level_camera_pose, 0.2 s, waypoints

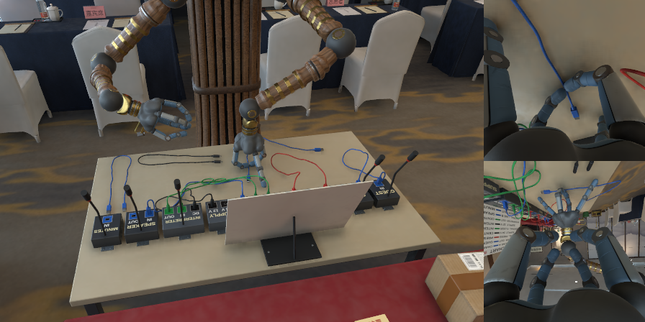R -217 740 1222, 90 43 8, 28 -70 66, 37, tips 0 -28 179, 29 0 179, 0 29 179, -29 0 179. L 30 965 1250, 0 100 0, 91 0 42, 3, tips 0 14 158, 138 0 165, 0 -9 156, -140 0 163. Base. Camera 965, 0 60 80, 100 0 0
R446685555590543508528430566037t500500500i500500500m500500500r500500500 L508741562500600500591500542003t500500500i500500500m500500500r500500500 B500500500

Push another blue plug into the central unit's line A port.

R446685555590543508528430566038t500499499r501500500 L508742562500600500591500542017t500506505i506500494m500490507r493500495
